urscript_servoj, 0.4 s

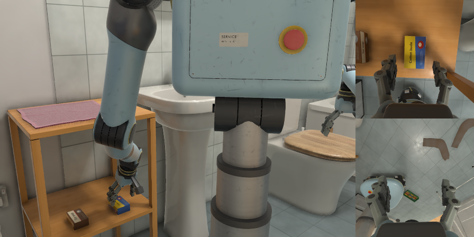R joints 24 24 84 23 -105 -2, 486 -406 722, 0 0 -100, 0 -100 0, 104. L joints 2 14 62 -4 -46 49, 380 424 460, 25 27 -93, 71 -70 -1, 77. Torso joints 381. Camera -648 70 1075, 96 12 -26, 13 -99 0
servoj([0.4160, 0.4195, 1.4710, 0.4068, -1.8285, -0.0426]) # right
rq_move(0) # right
servoj([0.0430, 0.2356, 1.0902, -0.0644, -0.8113, 0.8632]) # left
rq_move(67) # left
set_torso([0.381])

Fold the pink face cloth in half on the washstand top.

servoj([0.4153, 0.4198, 1.4724, 0.4070, -1.8284, -0.0422]) # right
servoj([-0.2167, 0.1400, 1.4962, -0.1849, -0.9684, 0.9318]) # left
